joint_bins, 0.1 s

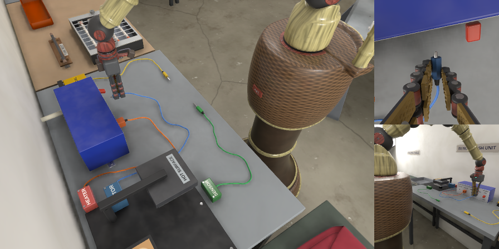R joints 18 50 21 65 1 44 -16, 719 -226 76, 1 0 -100, -4 -100 0, 15. Torso joints 373. Base. Camera 787 594 802, -26 -58 -77, -91 42 -1

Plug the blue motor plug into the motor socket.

127 131 127 125 127 128 122 15 128 128 128 128
